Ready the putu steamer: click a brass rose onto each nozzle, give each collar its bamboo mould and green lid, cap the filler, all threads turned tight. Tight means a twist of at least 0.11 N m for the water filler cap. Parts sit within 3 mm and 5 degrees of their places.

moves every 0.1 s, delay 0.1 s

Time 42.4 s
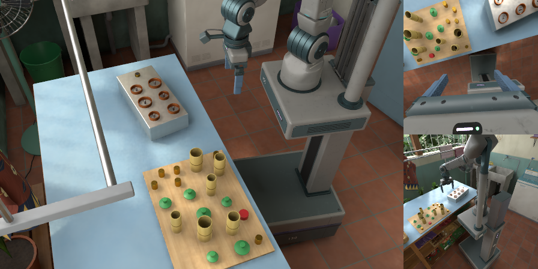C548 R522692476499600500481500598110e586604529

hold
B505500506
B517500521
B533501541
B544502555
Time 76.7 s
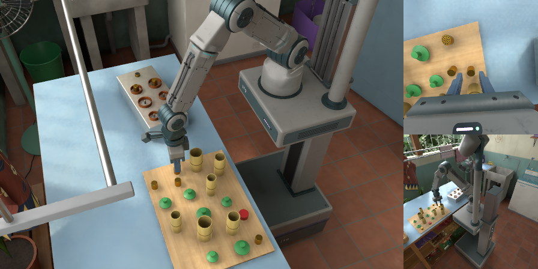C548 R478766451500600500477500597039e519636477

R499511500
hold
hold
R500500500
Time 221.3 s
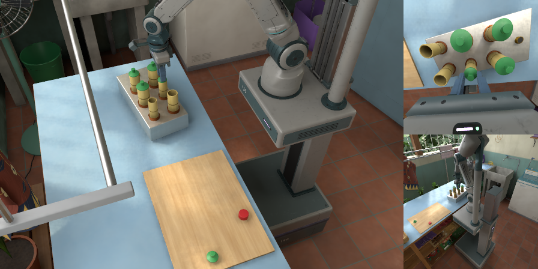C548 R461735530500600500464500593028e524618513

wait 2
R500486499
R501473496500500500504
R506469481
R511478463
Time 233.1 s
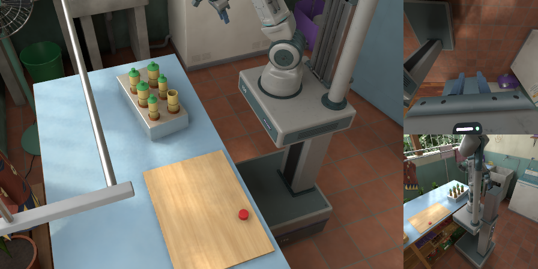C548 R523729621533593517453500588028e526618548

hold
hold
R501500499
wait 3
R509507505499499501500
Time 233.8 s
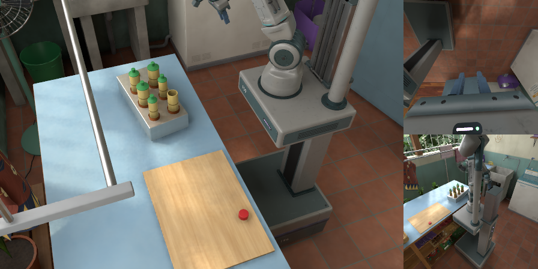C548 R524729620533593517453500588028e526618547

R520516509499499503500
R532525515498499505500
R538530517497499506500
R542532519497499506500
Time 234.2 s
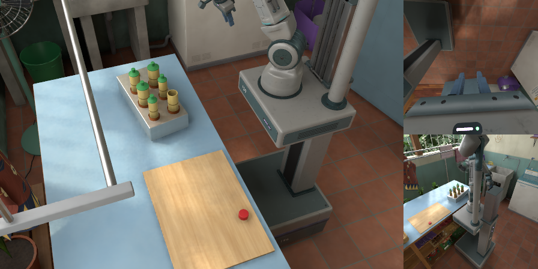C548 R531735624530594516452500588028e527619553

R542533519497499506500
R542533519497499506500
R542533519497499506500
R542532520497499506500
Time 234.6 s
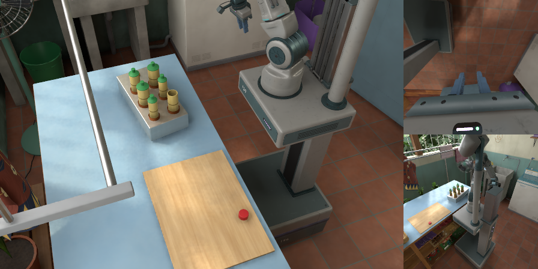C548 R548749632522597512451500587028e534623570

R543533519497499506500
R543533519497499507500e541521541
R542533519497499507500e544523539
R542532519497498506500
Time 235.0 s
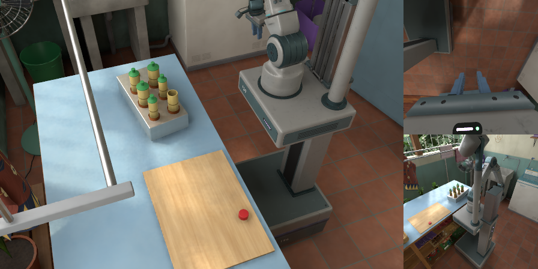C548 R565762640514599507450501586028e549631589

R542532519497498506500
R542532519497499506500
R542532519497499506500
R542532519497499506500
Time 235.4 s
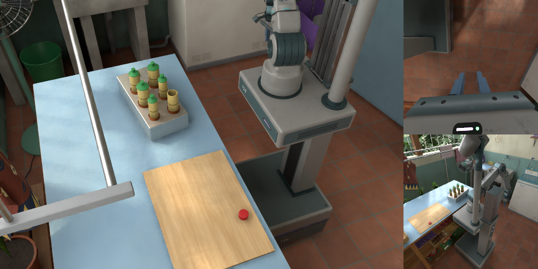C548 R583776648505600503448501585028e568642602

R542533519498499506500
R542533520498499506500
R542532519497499506500
R542532519497499506500
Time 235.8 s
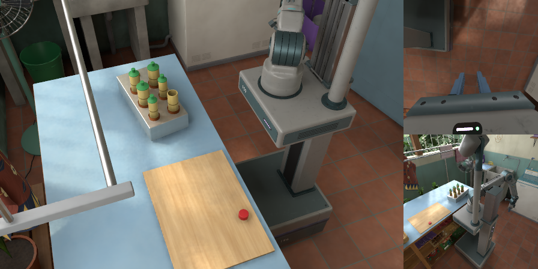C548 R600789656497600498446500584028e588658610

R542531518497499505500
R535527516498499504500
R526520512498499503500
R514511507
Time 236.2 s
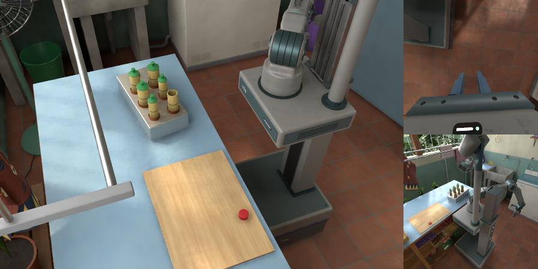C548 R616802663490599493445501583028e603677614

hold
R500500501501500500500
hold
hold
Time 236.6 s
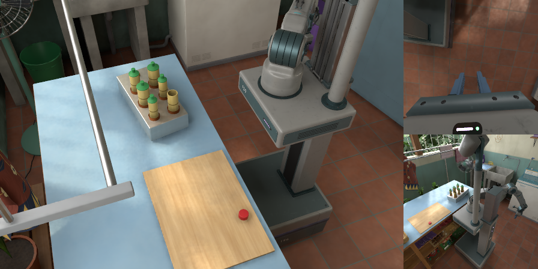C548 R620805665489599492444500583028e605683614

R499499499
R498499499 B499500500
B498500500
R498500500 B497500500
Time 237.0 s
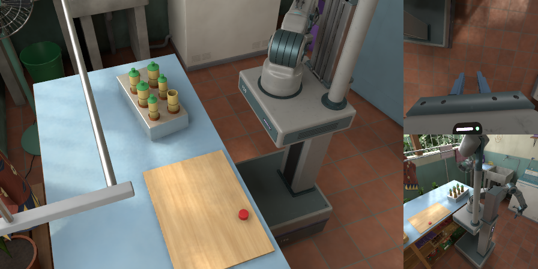C548 R620805665489599492444500583028e606682614

R497500499 B497500500
R496500499 B497500501
R495500499 B496500501
R494500498 B495500501
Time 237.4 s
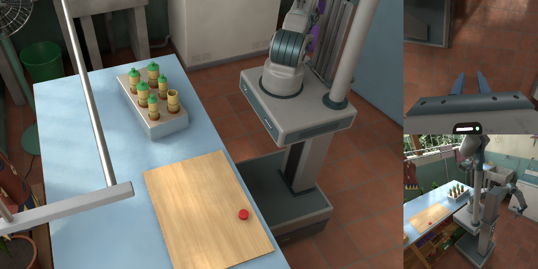C548 R620805665489599492445500583028e606682614

R494500498 B494500501
R494499498 B494500501
R493499498 B493500501
R493500497 B492500501
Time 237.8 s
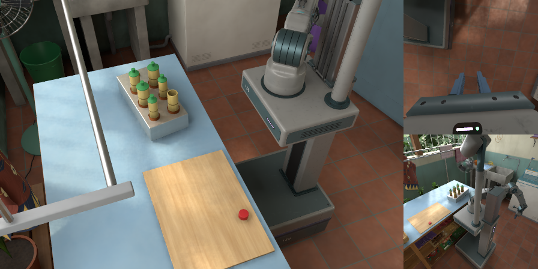C548 R620805665489599492444500583028e607681615

R492501496 B491500501
R492500496 B491500501
R490500497e492496502 B491500501
R490499497 B490500501
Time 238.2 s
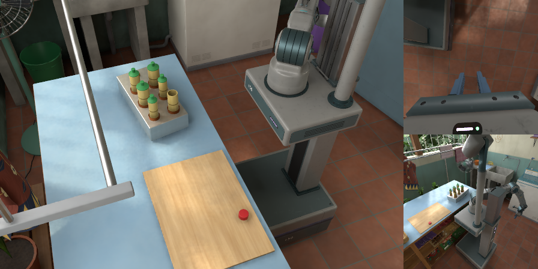C548 R620805665489599492445500583028e609679616

R490500496 B489500501
R491500495 B489500500
R490500496 B488500500
R488500496 B488500500
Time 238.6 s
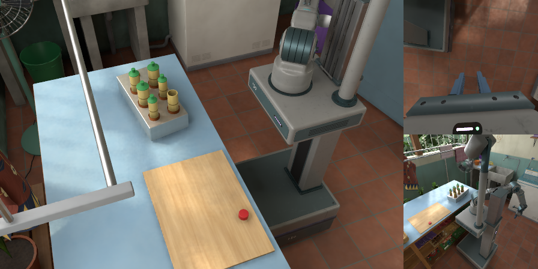C548 R620805665489599492445500583028e610677618

R488500496 B487500501
R487500495 B487500501
R486499495 B486500501
R486499495 B486500501
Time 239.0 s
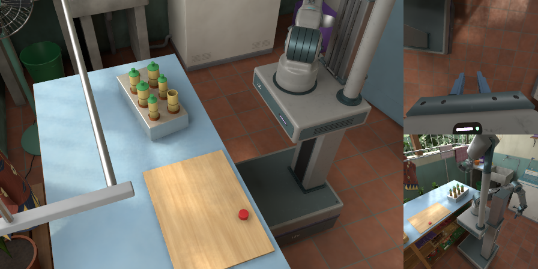C548 R620805665489599493445500583028e613675621

R486500495 B485500501
R485500494 B485500501
R485500494 B484500501
R485499495 B484500501
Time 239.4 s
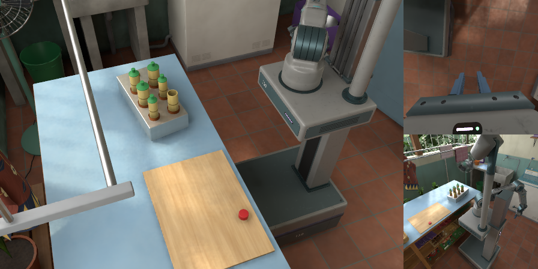C548 R620805665488599492445500583028e616673623

R485500495 B484500501
R485500494 B484500501
R484500494 B483500501
R484500494 B482500501
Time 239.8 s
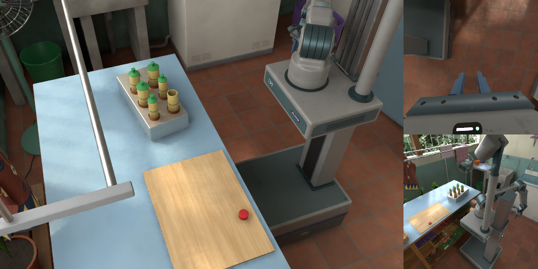C548 R620805665488599493445500583028e618671625

R484500494 B482500501
R483500493 B482500501
R483499493 B483500501
R483499494 B482500501
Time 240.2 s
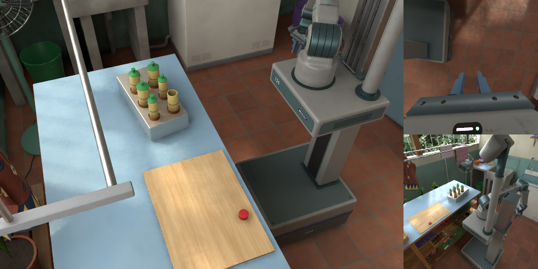C548 R620805665488599493445500583028e622670628

R483500494 B482500501
R482500493 B481500501
R482500493 B481500501
R482500494 B481500501
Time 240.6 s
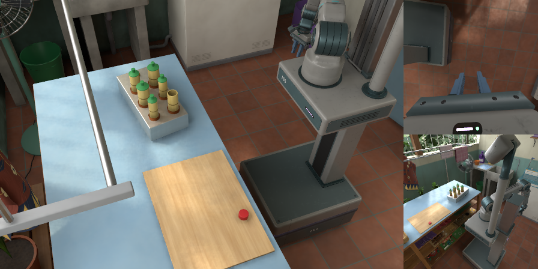C548 R620805665488599493445500583028e625668631

R483500493 B482500501
R482499494 B482500501
R482499493 B481500501
R483500493 B481500501
